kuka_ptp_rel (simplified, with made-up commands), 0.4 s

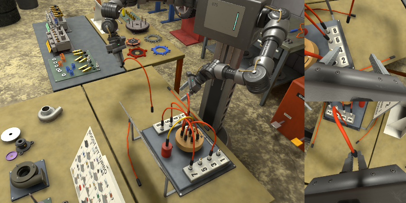R joints 94 48 -96 77 -69 22 23, 610 -339 1163, 10 43 -90, 98 13 17, 15. L joints 70 16 -110 117 -35 -54 111, 423 -24 995, 42 -46 -78, -77 -63 -4, 92. Torso joints 930. Base. Camera 1336 498 1876, -57 -47 -68, -65 76 2

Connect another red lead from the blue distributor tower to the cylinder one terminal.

R: PTP_REL {A1 2.66, A2 -2.70, A3 -1.17, A4 -1.96, A5 -1.39, A6 5.68, A7 5.83}
R: GRIP(0.0)
L: PTP_REL {A1 0.89, A2 -4.26, A3 1.68, A4 -6.10, A5 -2.90, A6 2.04, A7 4.07}
L: GRIP(100.1)
